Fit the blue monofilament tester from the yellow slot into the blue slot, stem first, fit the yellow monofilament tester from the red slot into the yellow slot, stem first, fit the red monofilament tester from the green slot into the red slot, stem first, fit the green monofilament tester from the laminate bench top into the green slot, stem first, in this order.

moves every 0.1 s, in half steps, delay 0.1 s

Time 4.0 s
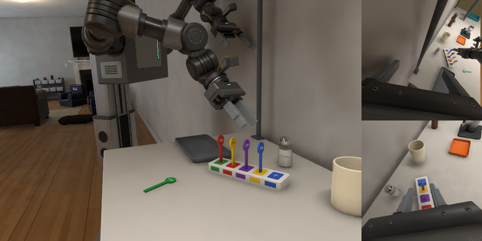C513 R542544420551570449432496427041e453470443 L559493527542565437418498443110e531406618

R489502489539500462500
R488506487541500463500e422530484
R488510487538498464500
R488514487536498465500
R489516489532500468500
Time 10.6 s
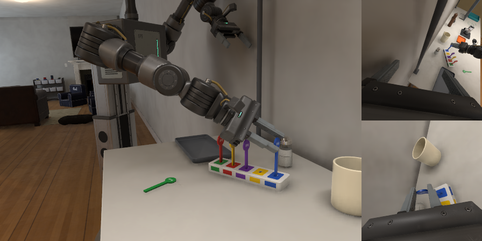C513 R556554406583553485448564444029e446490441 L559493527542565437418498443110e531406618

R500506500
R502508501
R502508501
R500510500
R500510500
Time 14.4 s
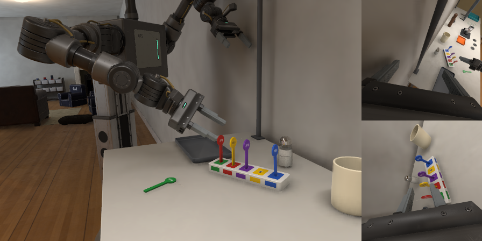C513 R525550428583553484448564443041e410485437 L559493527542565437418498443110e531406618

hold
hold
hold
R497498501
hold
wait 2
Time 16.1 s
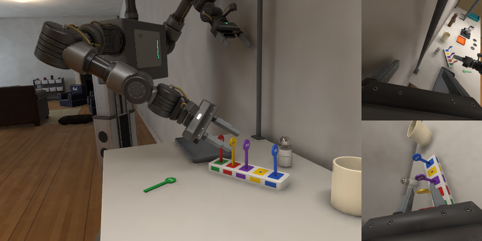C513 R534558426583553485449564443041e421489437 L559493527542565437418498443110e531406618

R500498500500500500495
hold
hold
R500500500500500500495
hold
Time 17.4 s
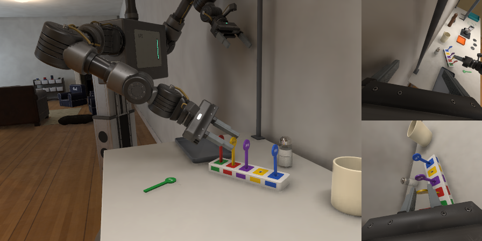C513 R534558426583553485449564443029e421489437 L559493527542565437418498443110e531406618

R500498500
R500488500
R500472500
R499460502
R499448502
R502430501
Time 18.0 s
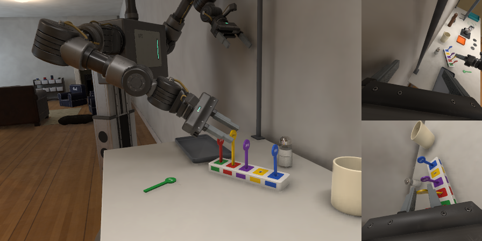C513 R534551426583553485449564443029e420487437 L559493527542565437418498443110e531406618

R503414497e484462498
R514410486e499460497
R529420475e520466499
R552452456
R564492442
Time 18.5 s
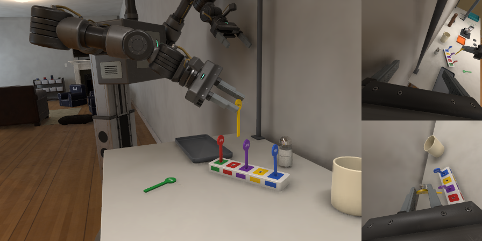C513 R539530422584553485449564443029e418478437 L559493527542565437418498443110e531406618

R555538449
R538570465
R516584483
R501580496
R497560501
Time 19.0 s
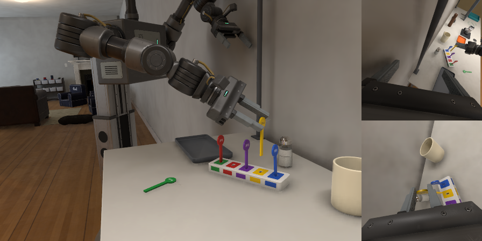C513 R549544413583554486449564443029e434484438 L559493527542565437418498443110e531406618

R497540501
R499520502
hold
hold
hold
R500502500
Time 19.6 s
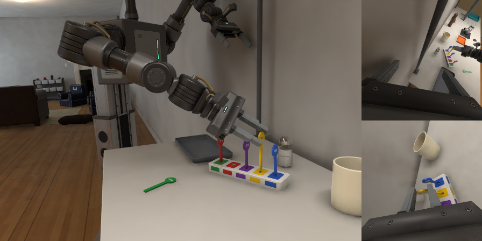C513 R549551413583553485449564443029e435489438 L559493527542565437418498443110e531406618

R500506500
R499508502e502498501
R499506502e502496501
R500504500
R500504500
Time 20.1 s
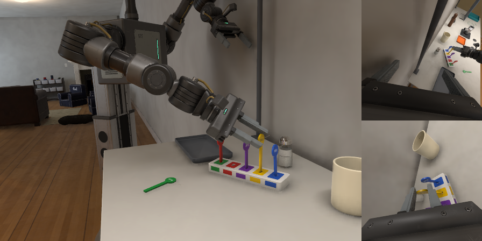C513 R549553413583553485449564443029e436489438 L559493527542565437418498443110e531406618

R500504500
R500504500
R500506500
R500508500
R500508500
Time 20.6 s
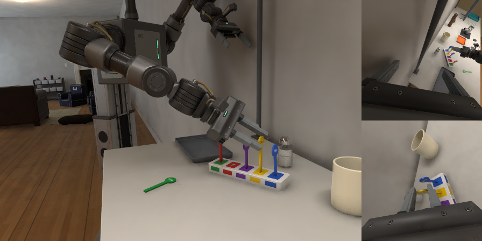C513 R549554413583553485449564443029e436489438 L559493527542565437418498443110e531406618

R499508502
R499510502
R500510500
R500510500
R500508500
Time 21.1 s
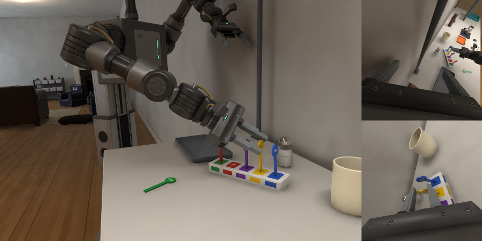C513 R549557413583553485449564443029e437491439 L559493527542565437418498443110e531406618

R500506500
hold
hold
R499502502500500500512
hold
hold
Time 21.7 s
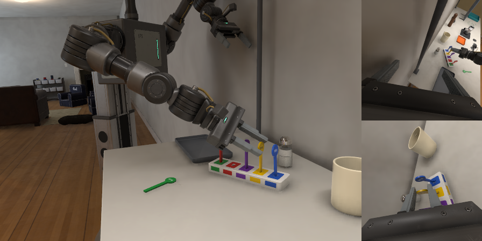C513 R549558413584553485449564443029e437492439 L559493527542565437418498443110e531406618

hold
hold
hold
hold
hold
hold
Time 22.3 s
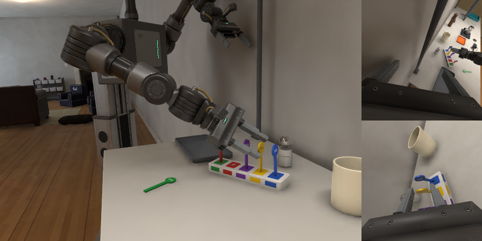C513 R549558413584553485449564443041e437492439 L559493527542565437418498443110e531406618

hold
R495494502
R483486504
R465474507
R445460514496500500500
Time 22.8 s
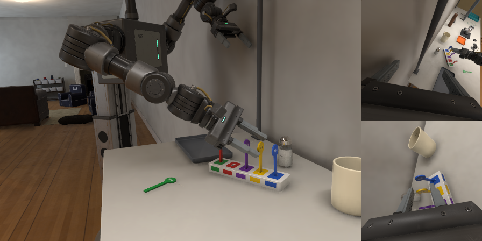C513 R547557413584553485449564443041e435491438 L559493527542565437418498443110e531406618

R433460533488502504495
R432468557475504507500
R433480570466506510500
R435490575460506510500e456490502
R441502573454508512500e480504503
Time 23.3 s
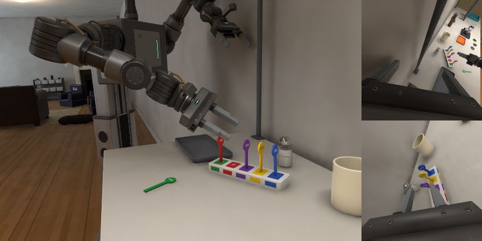C513 R530548424581553474445552435041e416485437 L559493527542565437418498443110e531406618

R449516568447510513500e504526501
R464528552452508513495e523546503
R481536531461506510500e535564505
R494540515468506509495e548578510
R499542508471506508500e552584516
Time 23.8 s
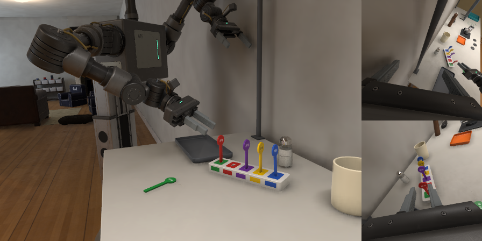C513 R519552439573544448437516424031e417493438 L559493527542565437418498443110e531406618

R501536503476506506500e548578519
R503528499484504502500
hold
hold
hold
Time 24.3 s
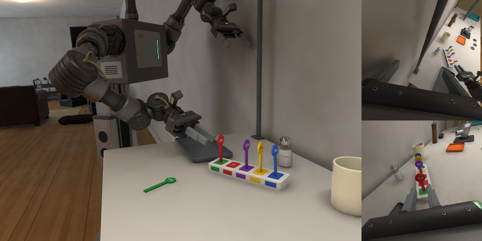C513 R519560440569538438433501425026e427508441 L559493527542565437418498443110e531406618

hold
hold
hold
R502500501
hold
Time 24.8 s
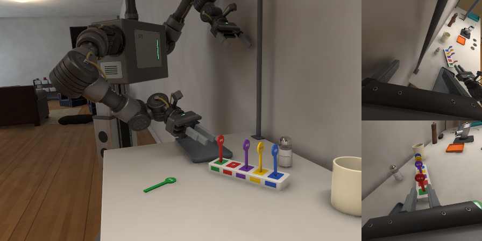C513 R519560440569537438433500425026e427508441 L559493527542565437418498443110e531406618

R502500501
hold
hold
hold
hold
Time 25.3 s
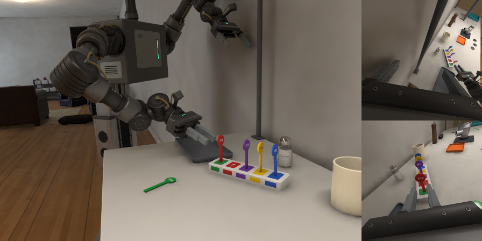C513 R519560440569537438433500425026e427508441 L559493527542565437418498443110e531406618

R507504494
R516510487
R521516480
R524518477499500502500
R522516478
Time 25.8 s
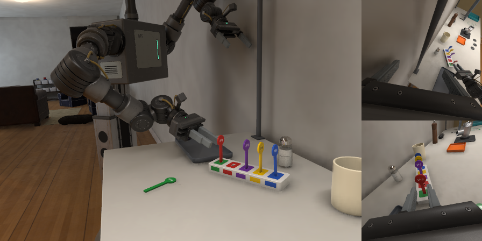C513 R522562437569537438433500425026e428508441 L559493527542565437418498443110e531406618

R519514484
R513510488
R510506491
hold
hold
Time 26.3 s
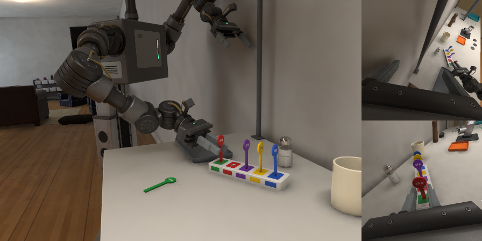C513 R527566433569537438433500426026e430508441 L559493527542565437418498443110e531406618

hold
R500500500500500500495
hold
hold
hold
R499500502500500500495
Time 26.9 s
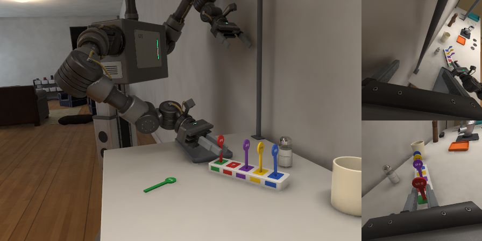C513 R527566433569538438433500426021e430508441 L559493527542565437418498443110e531406618

hold
R500500500500500500495
hold
R500498500500500500497
hold
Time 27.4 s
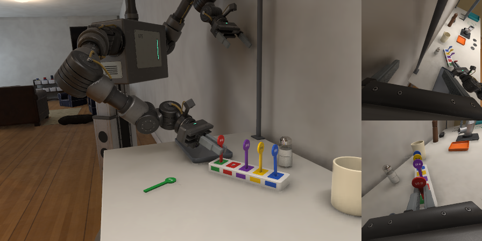C513 R527566433569538438433500426010e430508441 L559493527542565437418498443110e531406618

hold
hold
R500500500500500500497
hold
hold
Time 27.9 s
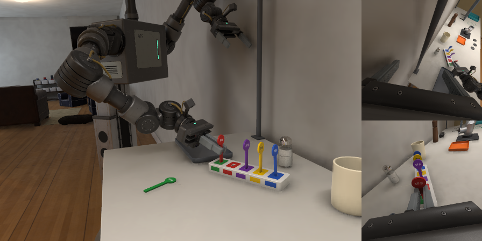C513 R527566433569538438433500426009e430508441 L559493527542565437418498443110e531406618

hold
hold
R497500501
hold
hold
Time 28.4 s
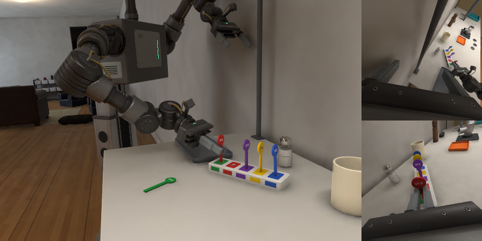C513 R527566433569538438433500426009e430508441 L559493527542565437418498443110e531406618

hold
hold
hold
R500486500
R500472500
R500462500
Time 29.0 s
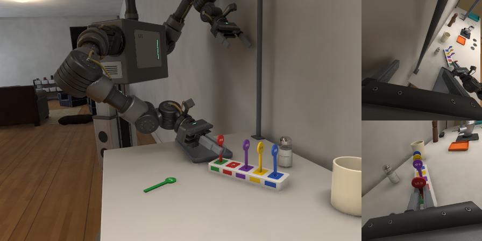C513 R527565433569538438433500425009e429508441 L559493527542565437418498443110e531406618

R503462499
R520470482
R537482467
R535502467e520492499
R524516477
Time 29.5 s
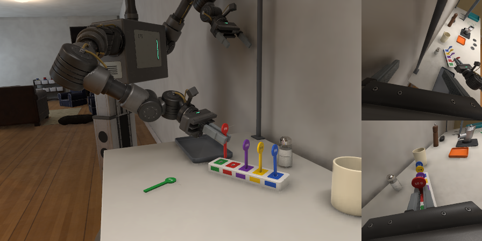C513 R531557429569537438433500426009e428503440 L559493527542565437418498443110e531406618

R513514490
R503506499
hold
hold
hold
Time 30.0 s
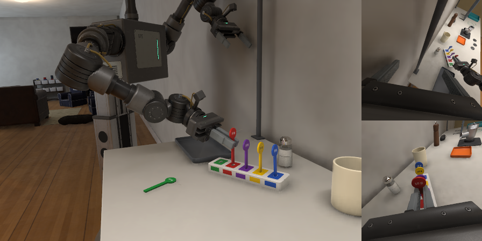C513 R534559426569538438433500426009e431504440 L559493527542565437418498443110e531406618

R500504500
R500508500
R500508500
R500504500
R500504500
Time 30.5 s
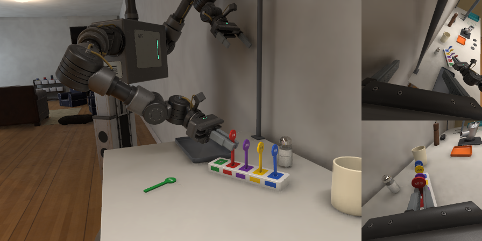C513 R534561426569538438433500425009e431504440 L559493527542565437418498443110e531406618

R500504500
R500504500
R499506502
R499508502
R500508500
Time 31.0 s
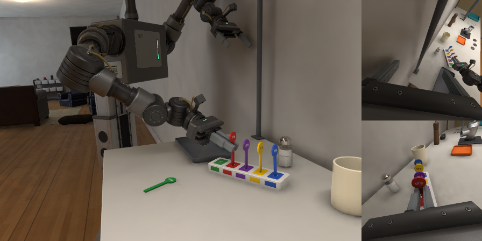C513 R534562426569538438433500426009e432505441 L559493527542565437418498443110e531406618

R500508500
R499510502
R499510502
R500510500
R500508500
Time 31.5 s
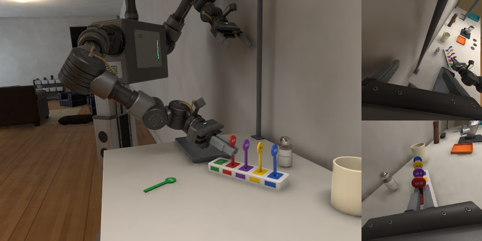C513 R534565426569538438433500426009e433506441 L559493527542565437418498443110e531406618

R500508500
hold
hold
R499502502500500500517
hold
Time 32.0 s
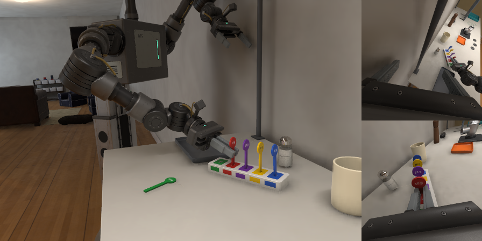C513 R534566426569537438433500426009e433507442 L559493527542565437418498443110e531406618

hold
hold
hold
hold
R497498501
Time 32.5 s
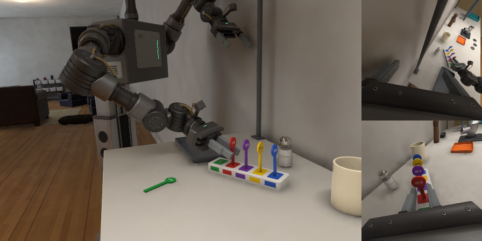C513 R534566426569537438433500426026e433507442 L559493527542565437418498443110e531406618

R493494508
R483488515
R468478526
R453472531502506501503
R440486515509522504500
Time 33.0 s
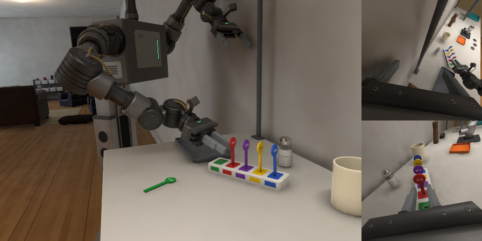C513 R529563431569538438433500426026e430506441 L559493527542565437418498443110e531406618

R438504494517534507506
R450510486515532506500
R465508486511526504500
R470506488509522504500
R473506491507518503500
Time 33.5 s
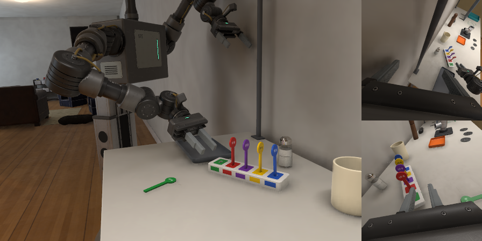C513 R516564429550548428417504445032e423508441 L559493527542565437418498443110e531406618

R475506492507518503503
R473506491507520503500
R470506488507522505500
R468504487509522504500
R467506487509522504500
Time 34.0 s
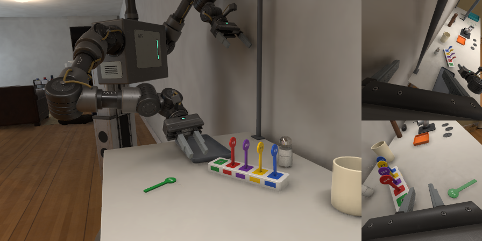C513 R509565427535555424408504461035e415525448 L559493527542565437418498443110e531406618

R461506484509528504503
R449508482513538505500
R441512481517542507500
R442512483517540507500
R455508488512532507503
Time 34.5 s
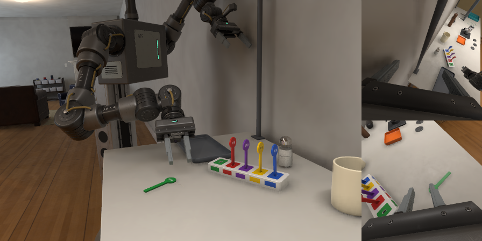C513 R495569422508566426400503491038e414546464 L559493527542565437418498443110e531406618

R471504493509522504500
R487500495504512501500
R496500499
R500498500500502500500
hold
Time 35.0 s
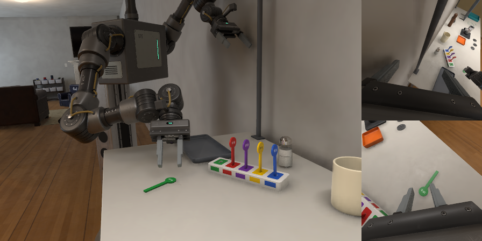C513 R490570420496571429400500505041e417550468 L559493527542565437418498443110e531406618

hold
R500510494
R500524489
R498532488
R497532490
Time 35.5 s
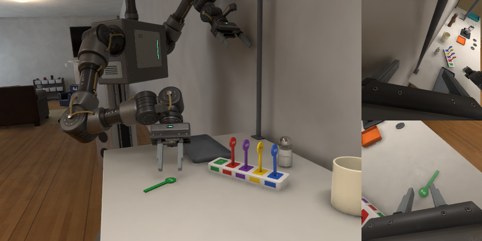C513 R490573419496571430400500506041e416549467 L559493527542565437418498443110e531406618

R500524496
R501516498
R500508500
hold
hold
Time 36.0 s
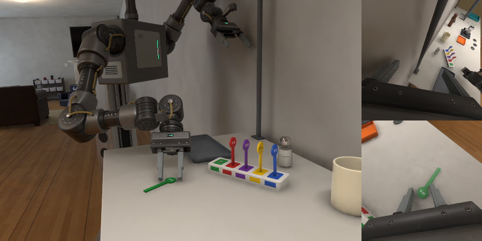C513 R490578418496571430400500505041e415549467 L559493527542565437418498443110e531406618

R500500500500500500495
hold
hold
R500498500500500500495
R500498500500500500495
R499500502500500500495
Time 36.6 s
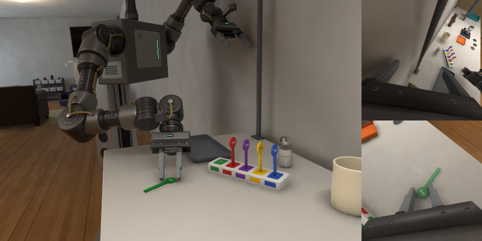C513 R490578418496571430400500505031e415549467 L559493527542565437418498443110e531406618

R499500502500500500495
hold
R500500500500500500495
R500500500500500500495
R500500500500500500504
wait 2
R502486501
R504468501500502496500
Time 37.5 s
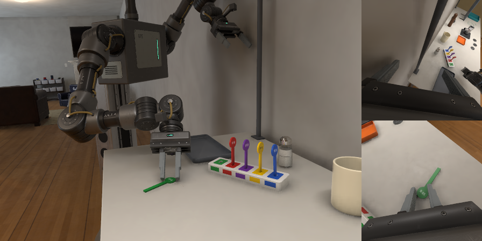C513 R489578418496571430400500505029e415549467 L559493527542565437418498443110e531406618

R509454504500510485500
R518448509500518474500
R525456512500526463500
R532472513498530456500
R532480513500532452500
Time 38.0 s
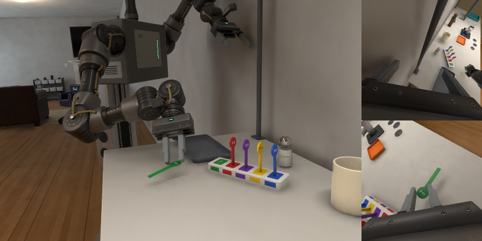C513 R494567420502571430405522520029e419550468 L559493527542565437418498443110e531406618

R532480513500530452500
R533480515500530452500
R532478513500532452500
R532478513500532452500
R532480513500532452500
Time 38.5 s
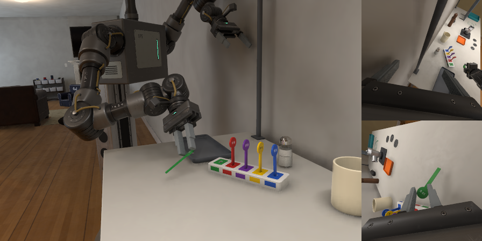C513 R503561424512568428433559545029e421547464 L559493527542565437418498443110e531406618

R532480513500532452500
R532478513500532452500
R531478515500532452500
R529478514500532452500
R529478514500530451500
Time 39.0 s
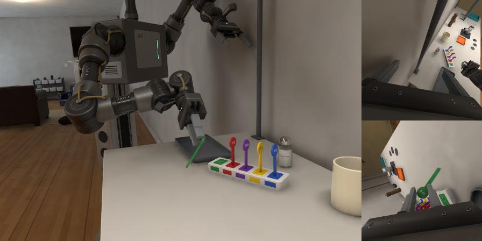C513 R511556427518561423481579558029e425538457 L559493527542565437418498443110e531406618

R530478512500530451500
R532478513500532452500
R529480514501532455500
R530488516501528460500
R527500517501522466500
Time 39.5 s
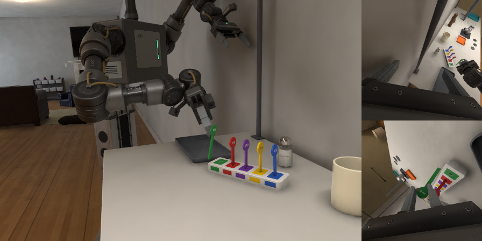C513 R519550431520553417533576556029e433529451 L559493527542565437418498443110e531406618

R523510518500512478500
R515518517
R509514510501502498500
hold
hold
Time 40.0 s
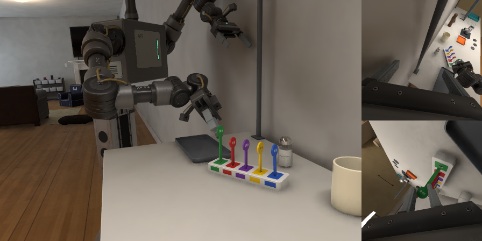C513 R523553434519550416547571553029e440526451 L559493527542565437418498443110e531406618

hold
R499502502
R499506502
R499508502
R500508500
R500506500
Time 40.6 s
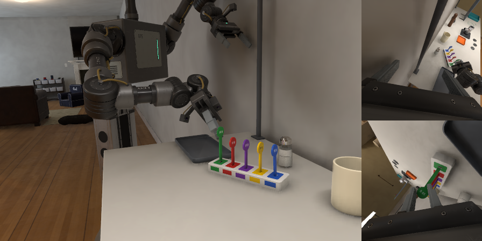C513 R523554435519550416547571553029e440526451 L559493527542565437418498443110e531406618

R500506500
hold
R499504502
R500506500
R500508500
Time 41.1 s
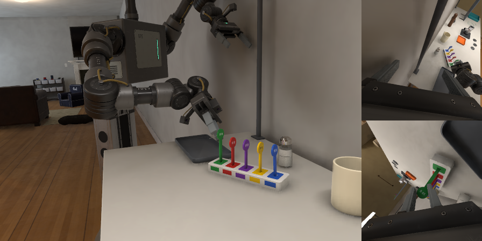C513 R523555435519550416547571553029e441526451 L559493527542565437418498443110e531406618

R500508500
R499510502
R500510500
R500510500
R500508500
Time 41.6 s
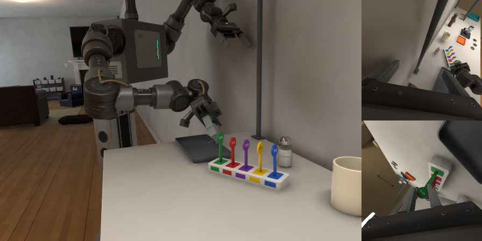C513 R523558434519550416547571553029e440527451 L559493527542565437418498443110e531406618

R499510502
R500508500
hold
hold
hold
